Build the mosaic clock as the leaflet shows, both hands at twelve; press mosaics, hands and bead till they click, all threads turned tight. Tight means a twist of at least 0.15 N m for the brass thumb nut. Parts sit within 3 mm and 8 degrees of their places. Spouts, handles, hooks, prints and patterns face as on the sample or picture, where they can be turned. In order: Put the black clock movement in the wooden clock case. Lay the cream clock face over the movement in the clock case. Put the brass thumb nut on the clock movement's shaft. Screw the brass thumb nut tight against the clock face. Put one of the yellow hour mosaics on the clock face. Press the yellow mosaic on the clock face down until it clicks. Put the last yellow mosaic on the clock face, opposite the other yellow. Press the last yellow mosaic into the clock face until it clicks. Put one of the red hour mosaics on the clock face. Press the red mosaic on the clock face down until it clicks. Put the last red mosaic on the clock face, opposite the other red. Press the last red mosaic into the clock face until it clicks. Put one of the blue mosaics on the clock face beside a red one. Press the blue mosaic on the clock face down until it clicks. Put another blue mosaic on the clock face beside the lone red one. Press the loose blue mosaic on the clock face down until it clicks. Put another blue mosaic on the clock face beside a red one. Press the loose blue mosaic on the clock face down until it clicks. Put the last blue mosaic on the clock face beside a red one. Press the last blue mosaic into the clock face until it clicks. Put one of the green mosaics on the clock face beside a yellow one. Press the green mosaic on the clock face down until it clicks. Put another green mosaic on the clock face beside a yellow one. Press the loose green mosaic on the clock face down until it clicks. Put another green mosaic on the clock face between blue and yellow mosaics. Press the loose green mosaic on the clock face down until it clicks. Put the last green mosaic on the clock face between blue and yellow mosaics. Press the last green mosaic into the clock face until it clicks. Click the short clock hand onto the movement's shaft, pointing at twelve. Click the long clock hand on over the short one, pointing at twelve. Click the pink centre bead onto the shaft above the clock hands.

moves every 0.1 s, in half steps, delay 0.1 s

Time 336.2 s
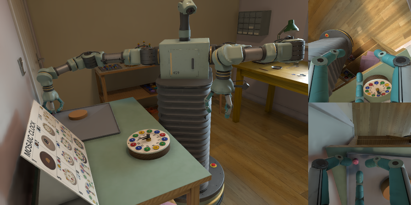C522 R342633559501600500599499489031t500473634i519511633m482510633e403560591 L573601468500600500524500403079t500548647i542476647m459476646e643542477

Rt500504499
R501494502
hold
hold
hold
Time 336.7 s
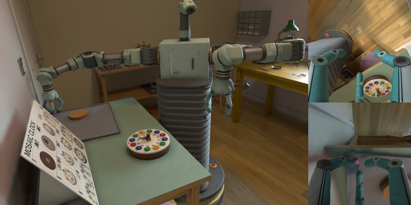C522 R342632559501600500599499489027t500479633i518511633m482510633e403560591 L573601468500600500524500403079t500548647i542476647m459476646e643542477

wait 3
R500498503500518500500
R494500502500536500500
R490508504500544500500
R490516504501540502500
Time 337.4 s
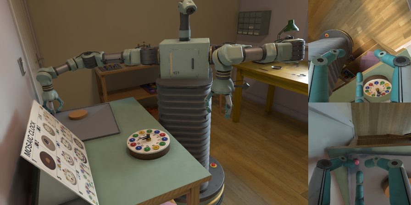C522 R342632559501600500598499481027t500479633i518511633m482510633e403560590 L573601468500600500524500403079t500548647i542476647m459476646e643542477

R493518501501526502500
R498514501t500503500i496498500m504498500
R501506502t500510500
Ri495497500m505497500
